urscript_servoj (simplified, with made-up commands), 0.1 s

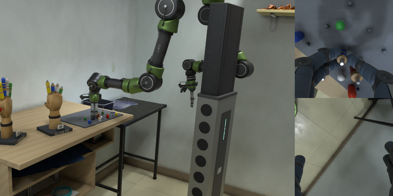R joints -1 -45 139 0 -107 36, 208 -270 134, 33 -37 -87, 76 -43 48, 126, tips 0 -75 146, 12 74 147, -12 74 147. L joints 12 6 84 34 -67 120, 543 265 36, 0 0 -100, 77 -64 0, 9, tips 0 13 146, 12 -13 147, -12 -13 147. Torso joints 827. Base. Camera -730 1457 552, 58 -79 -22, -79 -60 7
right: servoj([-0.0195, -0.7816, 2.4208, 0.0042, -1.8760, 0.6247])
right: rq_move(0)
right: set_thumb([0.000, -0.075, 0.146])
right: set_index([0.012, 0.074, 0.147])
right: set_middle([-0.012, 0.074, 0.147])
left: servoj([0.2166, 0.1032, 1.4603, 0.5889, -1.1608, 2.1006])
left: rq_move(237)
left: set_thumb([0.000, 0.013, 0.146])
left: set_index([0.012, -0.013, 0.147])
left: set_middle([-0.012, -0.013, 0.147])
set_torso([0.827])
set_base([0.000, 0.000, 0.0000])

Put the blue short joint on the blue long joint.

left: servoj([0.2164, 0.1052, 1.4620, 0.5876, -1.1637, 2.1034])
left: rq_move(255)
left: set_thumb([0.000, 0.010, 0.145])
left: set_index([0.012, -0.010, 0.146])
left: set_middle([-0.012, -0.010, 0.146])
